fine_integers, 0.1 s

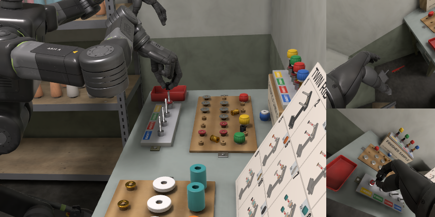R 483 -141 92, 4 -1 -100, 97 -26 4, 6, tips 15 37 124, 24 58 125, 6 59 125, -10 42 56, -22 42 50. L 468 253 196, 0 0 -100, -100 0 0, 96, tips 15 12 123, 21 -106 124, 4 -106 125, -13 -107 122, -28 -104 102. Base. Camera 363 -1309 508, 8 92 -39, 99 -12 -7
48258,-14140,9191,24630,18969,347,638,1524,3737,12410,2384,5824,12491,574,5926,12484,-996,4212,5598,-2197,4217,5048,46807,25266,19579,22202,-22183,-13,9600,1510,1201,12308,2107,-10566,12423,401,-10619,12530,-1251,-10691,12154,-2811,-10438,10221,0,0,0

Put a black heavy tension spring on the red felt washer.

48168,-14007,8589,24628,18970,344,0,1626,4978,12004,2260,5238,12297,569,5320,12206,-1049,4166,5676,-2163,4219,5033,46817,25262,19572,22202,-22183,-21,9600,1510,1202,12308,2107,-10566,12423,401,-10619,12530,-1251,-10691,12154,-2811,-10438,10221,-11,-11,2
